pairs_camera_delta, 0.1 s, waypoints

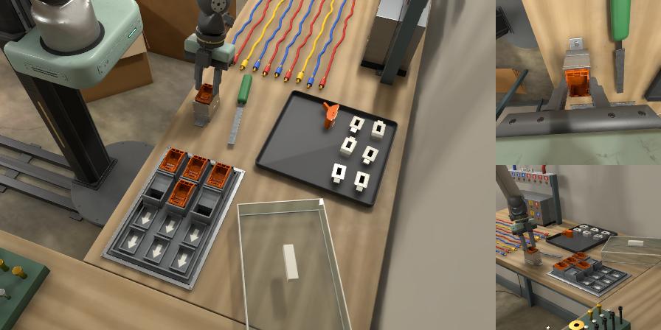R -102 -196 1031, -13 74 66, 93 32 -17, 35. Base. Camera 814, 2 -57 -82

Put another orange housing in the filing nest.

position x=+0 y=+2 z=+1 rotation rx=-0.2 ry=+0.6 rz=-0.4 grip=-5 | base forward=+0 left=+0 turn_left=+0.0
